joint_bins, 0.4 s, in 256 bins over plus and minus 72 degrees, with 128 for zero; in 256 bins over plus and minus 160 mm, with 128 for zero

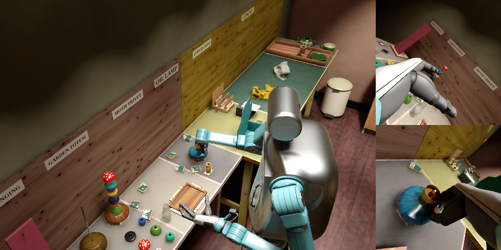R joints 18 23 -2 81 -14 -98 92, 417 -483 72, 0 0 -100, -14 -99 0, 15, tips 15 31 125, 24 60 125, 6 61 124. L joints -23 14 -14 128 27 -6 71, 386 102 296, 51 -86 7, -86 -51 0, 96, tips 15 12 123, 21 -106 124, 4 -106 125. Torso joints 410. Base. Camera 237 1050 1458, 14 -78 -61, -99 -17 -1

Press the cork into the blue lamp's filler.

128 129 129 132 128 124 126 83 128 120 128 128 135 128 128 137 128 128 128 128 128 128 128 128 255 128 128 128 128 128 128 128 128 128 128 128 128 128
